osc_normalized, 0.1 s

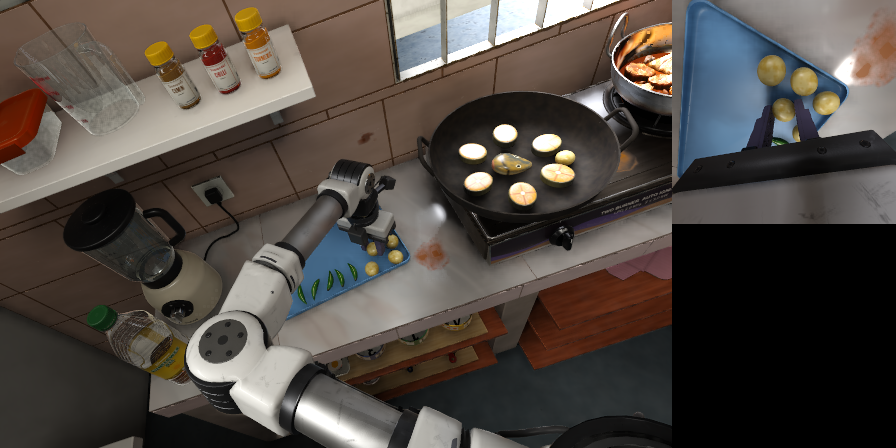R 754 69 673, 0 0 -100, -68 -73 0, 29. Base. Camera 288 102 1382, 62 3 -78, -25 -94 -24

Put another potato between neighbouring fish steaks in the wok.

[0.001, -0.001, 0.018, 0.000, 0.000, 0.000, 0.55, 0.000, 0.000, 0.000]
